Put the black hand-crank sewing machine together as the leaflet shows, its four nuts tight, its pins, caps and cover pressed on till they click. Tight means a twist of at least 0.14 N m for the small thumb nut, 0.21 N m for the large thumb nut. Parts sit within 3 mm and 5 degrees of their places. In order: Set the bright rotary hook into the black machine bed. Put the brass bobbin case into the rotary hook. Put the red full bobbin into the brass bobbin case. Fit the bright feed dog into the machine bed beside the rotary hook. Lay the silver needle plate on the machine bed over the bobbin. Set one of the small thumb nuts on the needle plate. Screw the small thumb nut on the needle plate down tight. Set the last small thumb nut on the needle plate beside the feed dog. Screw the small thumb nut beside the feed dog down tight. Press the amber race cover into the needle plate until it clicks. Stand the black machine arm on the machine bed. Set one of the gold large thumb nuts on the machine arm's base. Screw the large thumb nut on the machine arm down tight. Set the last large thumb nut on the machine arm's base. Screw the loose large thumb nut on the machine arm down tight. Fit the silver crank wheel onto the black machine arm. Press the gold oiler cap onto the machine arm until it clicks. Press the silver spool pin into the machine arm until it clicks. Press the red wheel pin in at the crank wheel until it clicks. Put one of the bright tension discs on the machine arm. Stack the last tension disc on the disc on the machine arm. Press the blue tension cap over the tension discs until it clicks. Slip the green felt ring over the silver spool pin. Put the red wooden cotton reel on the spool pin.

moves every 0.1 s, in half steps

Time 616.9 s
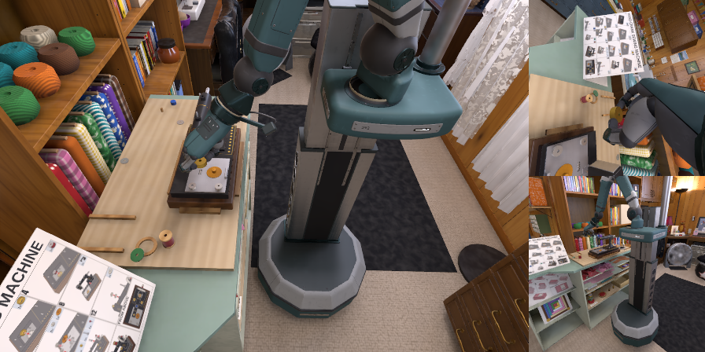C549 R465622370475594522428497431013t518527607i518565608m507545562e536494398

B438500499
Ri501492497 B435500498
B433500498
B433500498
Rt500506497 B436500498
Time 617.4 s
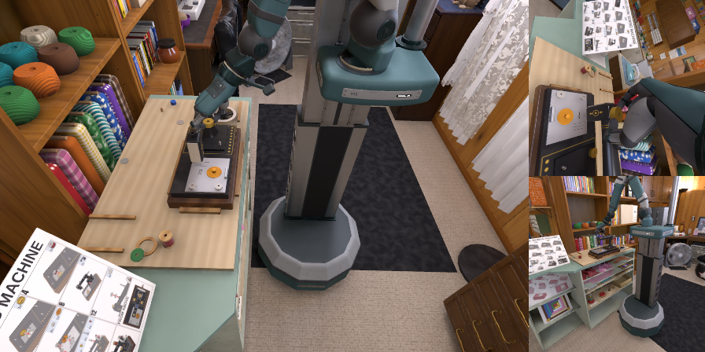C549 R466622403475594522428497431013t517528607i517565608m507545562e536494432

Ri502491496 B441500498
B447500498
B455500499
Rt500507496 B466500499
Rm500500501 B480500500
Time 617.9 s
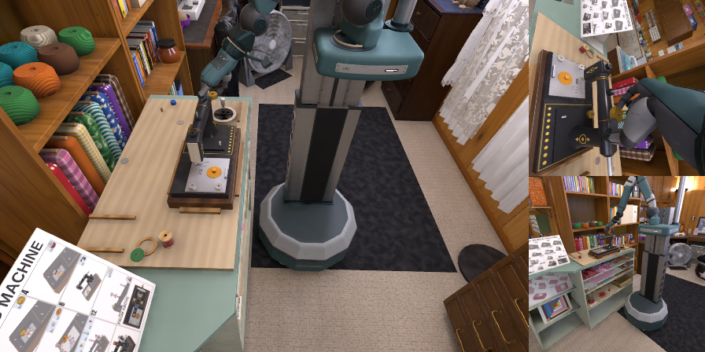C549 R465622434475594521428496431013t517527607i518565608m507545562e536495458

hold
Ri501490496
Rt500508496
hold
hold
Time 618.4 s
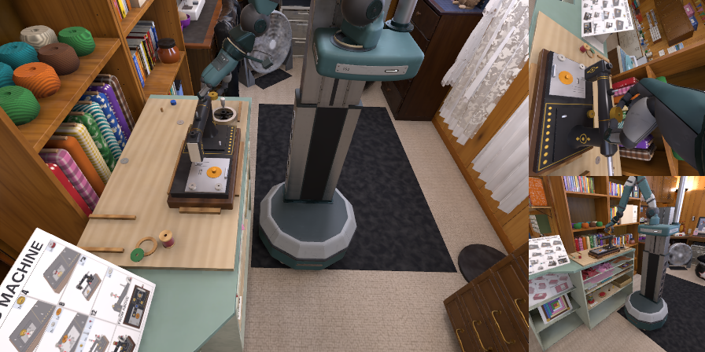C549 R465622433475594522428497431013t517527607i517565608m507545563e536495459

R508520498500498500500
R516540491502496500500i502489495
R521558487502494500500
R523572485502494500500
R527586485500492500500
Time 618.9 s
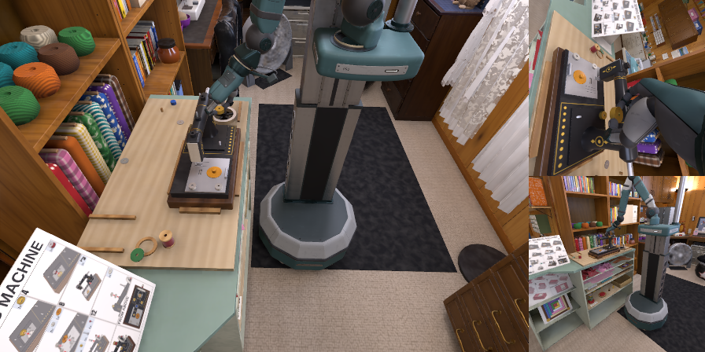C549 R470635431474594522431498428013t517527607i517565608m507545563e528500455

R527596485500492500500
R521598487t500509495
R508590492t500510495i502488495
R486568497
R468544499500502502500
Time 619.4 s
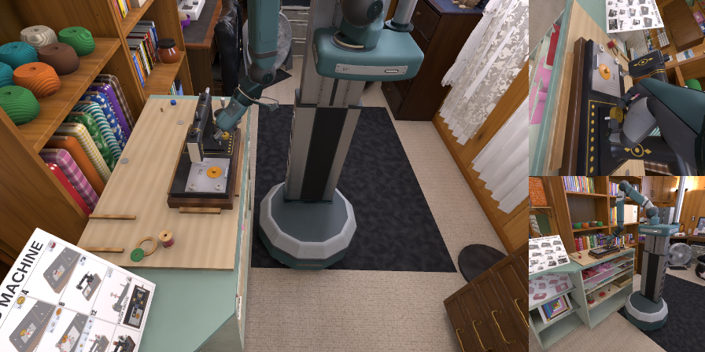C549 R471655429474594521433498426013t517527607i517565608m507545563e510518445

R468528501500504502500
R478520501
R490510500
hold
R502500500
hold
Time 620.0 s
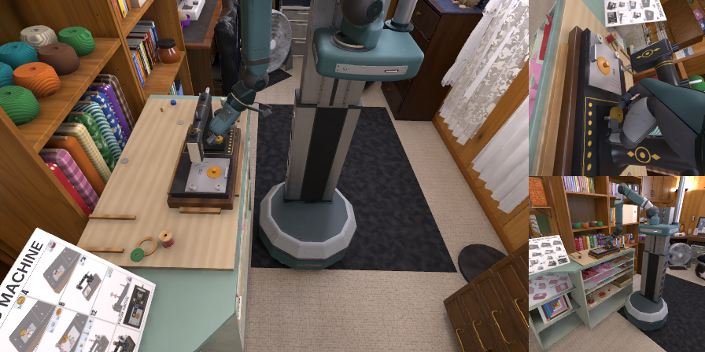C549 R466659429473594522432497427013t517528607i517565608m507545563e506523445

hold
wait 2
R502502496
R500502494
R500500492500500500500
R502500492
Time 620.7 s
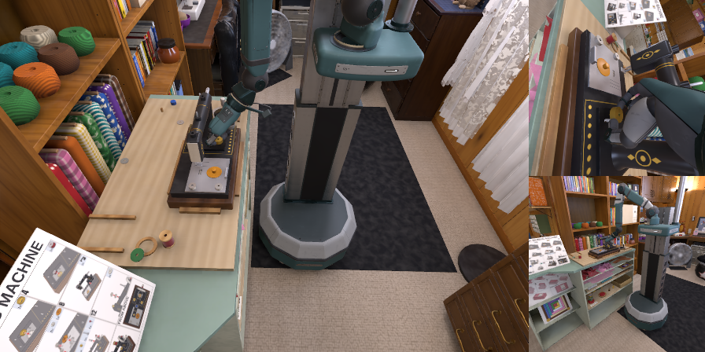C549 R466659428473594521432497427013t517528607i517565608m507545563e507523445

R502500496500500500500
R502502498
hold
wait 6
R504502506502500500500
R504502510504498500500
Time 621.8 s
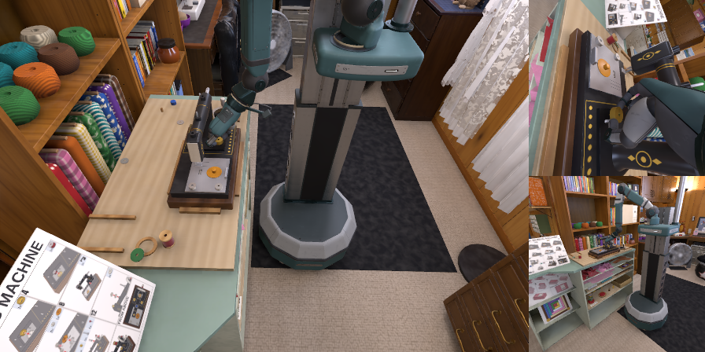C549 R466659428474594521432498427013t517528607i517565608m507545563e507523444

R505502514
R503502514502500502500
hold
hold
R502502500
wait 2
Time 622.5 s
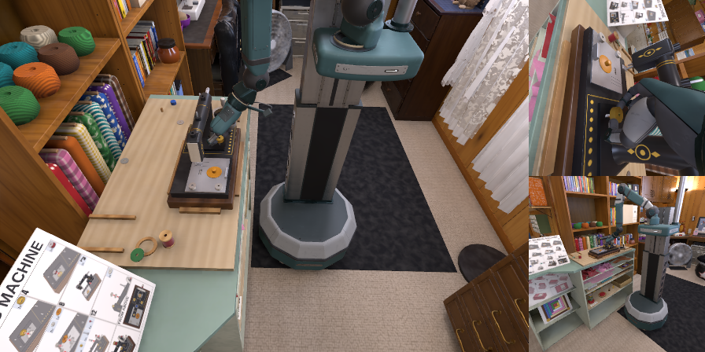C549 R467660430473594523433498426013t517528607i517565608m507545563e506523445

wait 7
R500504500
R500506500502500498500
R500508500
R502506500500500500500
R502506500
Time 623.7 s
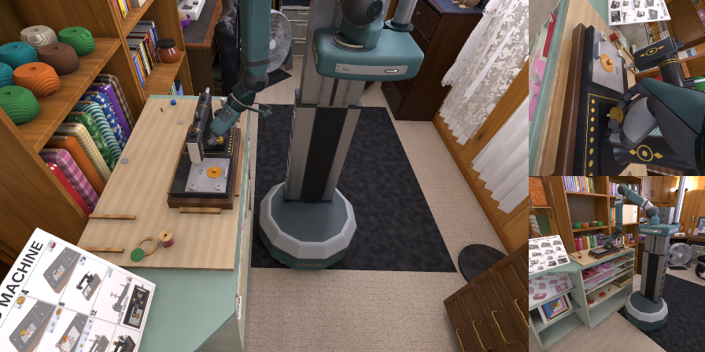C549 R466661430474594523433499426013t517528607i517565608m507545563e506524445

R502508500
R502510500
R502510502
R500510500
R500508500
